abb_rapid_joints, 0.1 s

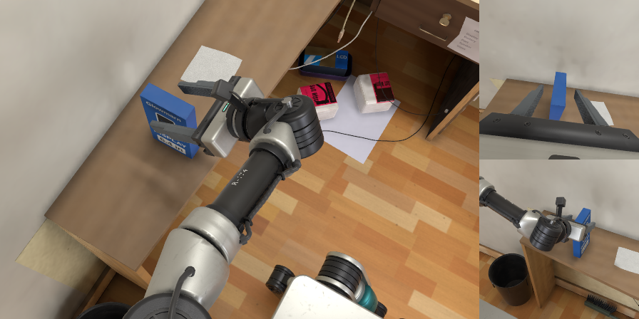R joints -17 86 -74 111 -33 -83 -106, 610 -264 829, 81 0 -58, 0 -100 0, 80. Torso joints 143. Camera 323 47 1625, 16 -33 -93, -87 -50 3
MoveAbsJ [-17.1,86.1,-73.6,111.1,-32.9,-83.3,-106.0], vmax, fine, tool0;
g_MoveTo 79.7;
Set_torso [143.3];

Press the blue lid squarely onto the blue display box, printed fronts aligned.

MoveAbsJ [-17.8,83.6,-77.7,118.3,-36.6,-89.8,-107.1], vmax, fine, tool0;
Set_torso [144.5];
